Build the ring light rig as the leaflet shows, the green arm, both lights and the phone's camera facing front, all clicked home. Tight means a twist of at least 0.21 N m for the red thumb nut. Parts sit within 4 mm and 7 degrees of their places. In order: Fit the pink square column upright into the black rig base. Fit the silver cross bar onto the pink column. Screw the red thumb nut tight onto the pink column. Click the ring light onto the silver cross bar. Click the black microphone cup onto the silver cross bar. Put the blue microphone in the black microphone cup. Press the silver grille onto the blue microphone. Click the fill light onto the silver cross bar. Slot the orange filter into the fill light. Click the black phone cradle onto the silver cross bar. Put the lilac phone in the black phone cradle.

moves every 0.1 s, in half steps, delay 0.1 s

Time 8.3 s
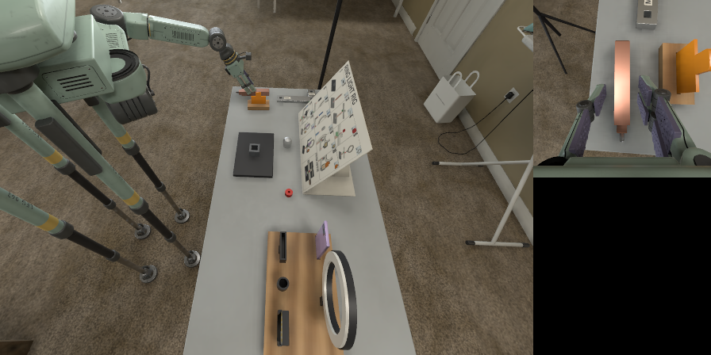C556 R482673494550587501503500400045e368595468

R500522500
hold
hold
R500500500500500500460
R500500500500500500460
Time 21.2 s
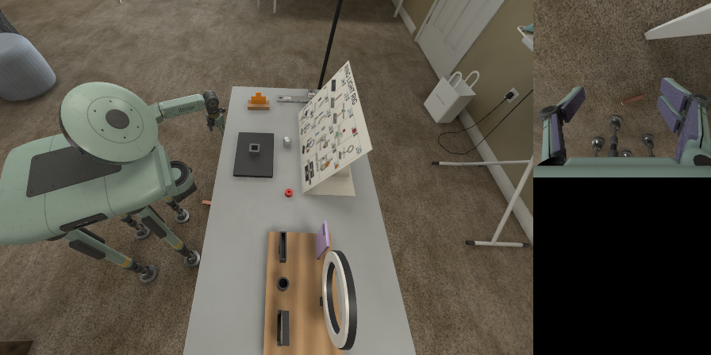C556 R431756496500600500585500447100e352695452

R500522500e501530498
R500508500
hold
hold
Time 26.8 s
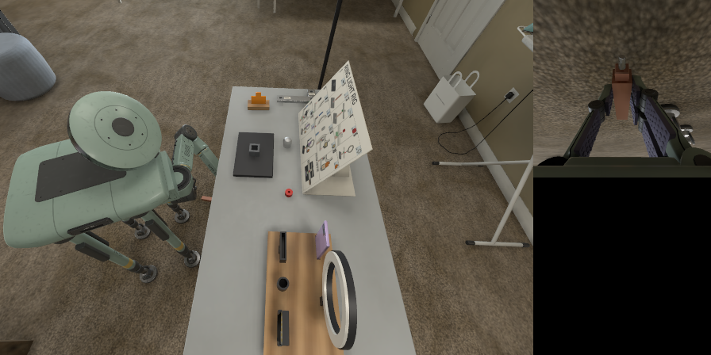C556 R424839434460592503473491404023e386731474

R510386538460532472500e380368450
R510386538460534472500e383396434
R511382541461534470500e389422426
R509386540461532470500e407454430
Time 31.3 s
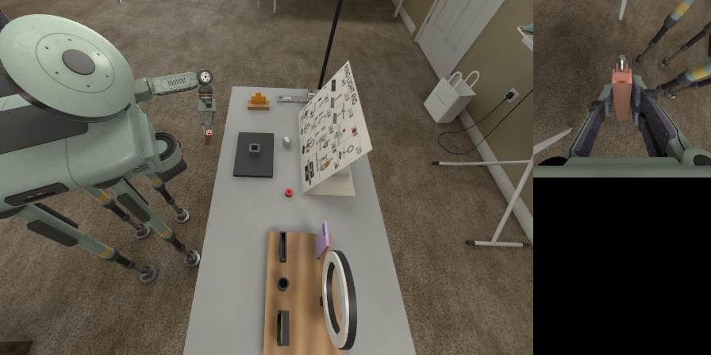C556 R430709459501575434406478473023e350657454

R500462500e502462501
R500460500e502462501
R500462500e500462500
R500462500e500462500
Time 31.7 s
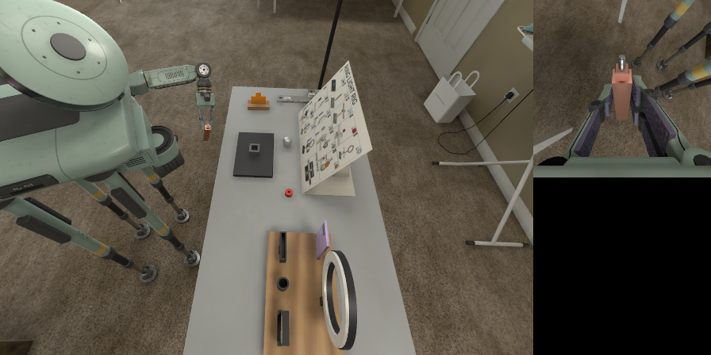C556 R430701459501575434406478473023e350651455

R500464500e500462500
R500460500e500462500
R500460500e500462500
R499462502e502462501
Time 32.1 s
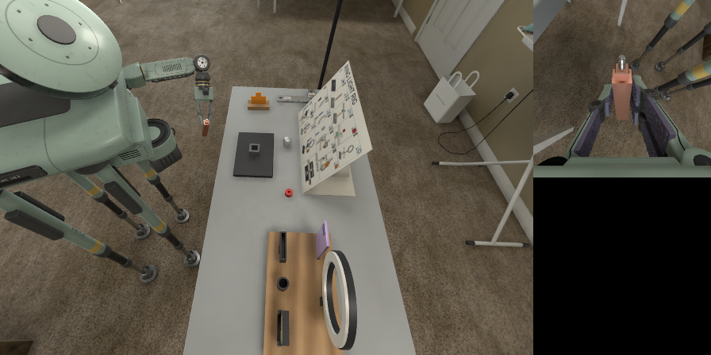C556 R430693458501575434406478473023e350643454

R499464502e502464501
R500464500e500466500
R500464500e500464500
R500464500e500462500
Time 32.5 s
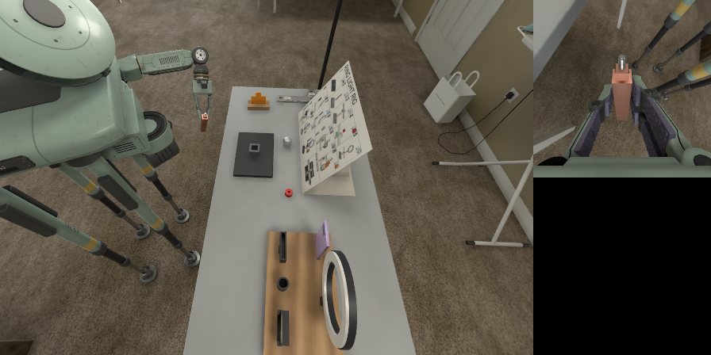C556 R430685459501575434406478473023e350635454

R500462500e502462501
R500464500e500464500
R500464500e500464500
R500464500e500464500
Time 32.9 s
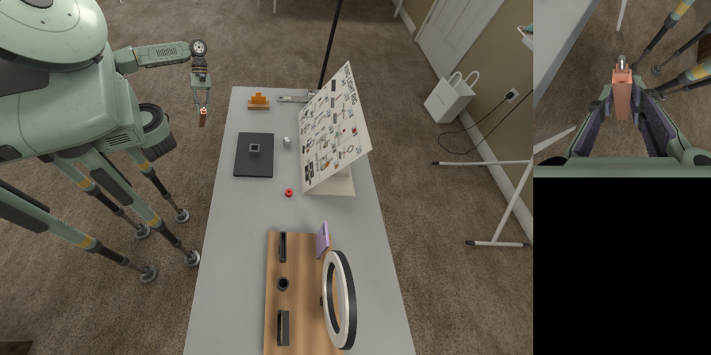C556 R430676459501575434406478473023e350624454

R500462500e500464500
R500462500e500464500
R500466500e502464501
R500472500e501468503
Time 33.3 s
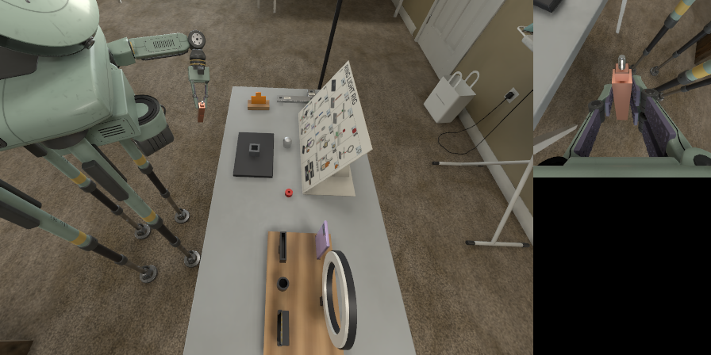C556 R430668459501575434406478473023e350617454

R500476500e501472503
R500484500e500478500
R500492500e500492500
hold
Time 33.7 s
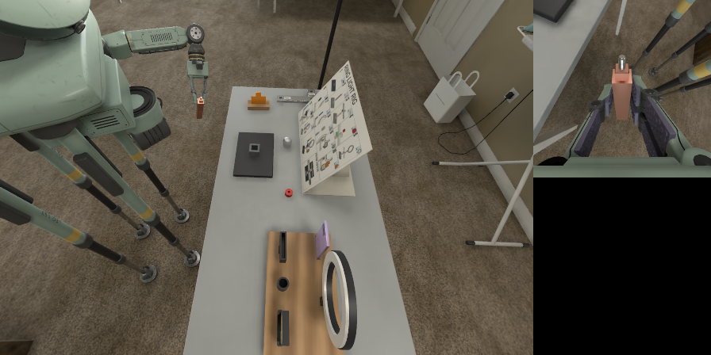C556 R430664459501575434406478473023e350612455

hold
hold
R500494500
R500484500e502484501
R500470500e502470501
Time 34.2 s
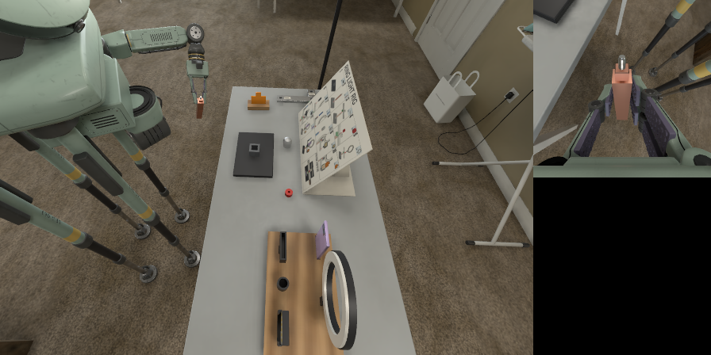C556 R430663458501575434406478473023e350612455

R500458500e502460501
R500448500e500454500
R500446500e500452500
R500452500e502454501
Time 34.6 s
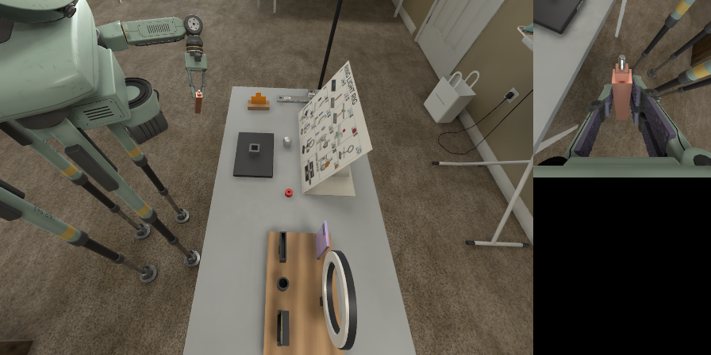C556 R430653459501575434406478473023e350601455

R500456500e502454501
R500456500e502456501
R500456500e502458501
R500458500e502458501
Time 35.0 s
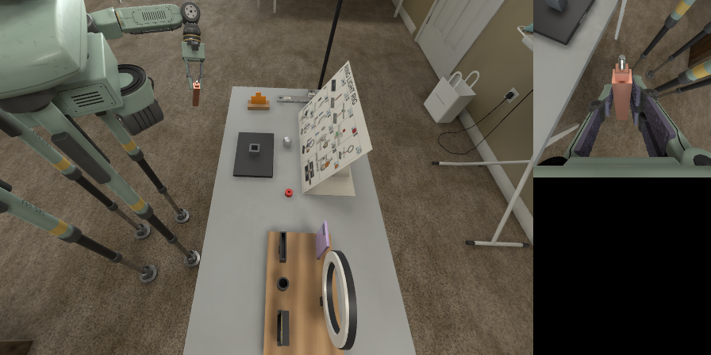C556 R430643459501575434406478473023e350591455

R500466500e500462500
R500478500e501470503
hold
hold
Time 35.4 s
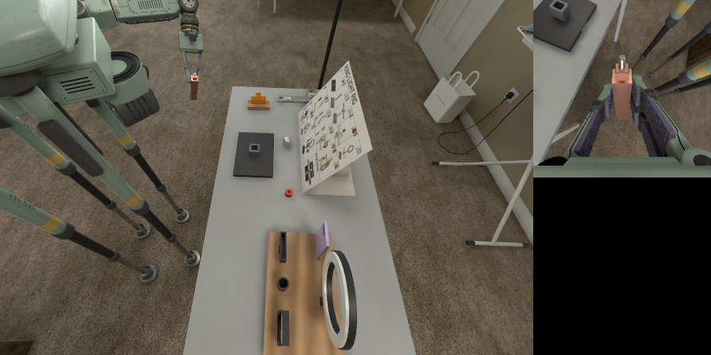C556 R430637458501575434406478473023e350585455

hold
hold
R499496502
R504496497
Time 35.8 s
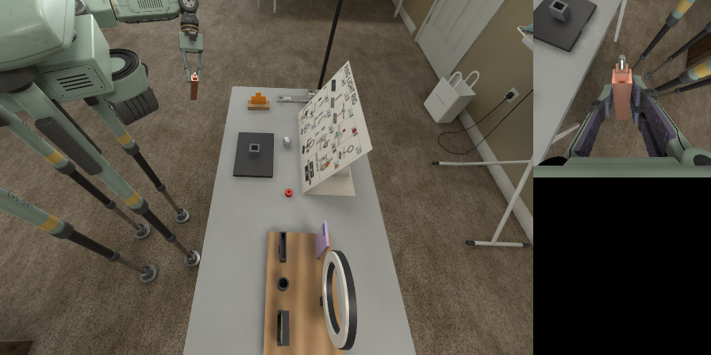C556 R430637458501575434406478473023e350586455

R515498487498502499500
R532498471495506496500
R555496447490508493500
R575494430487510491500e540514531
